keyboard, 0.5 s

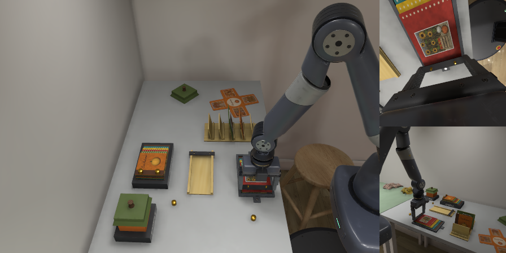R 184 827 633, 0 100 0, 100 0 -7, 98. Base. Camera 869, -3 66 75, 100 5 0

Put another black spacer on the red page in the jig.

> a1 f6 x3
